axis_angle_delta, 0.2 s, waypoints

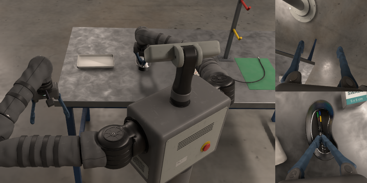R 712 -402 23, 25 -25 -94, -71 -71 0, 1. L 430 300 177, 0 0 -100, 35 94 0, 124. Camera -491 585 1090, 60 -48 -64, -60 -80 4

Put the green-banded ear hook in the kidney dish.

right position: 0.0 0.0 0.0; rotation: -0.27 -0.94 0.22 0.4; gripper: 1.3
left position: 0.0 0.0 0.0
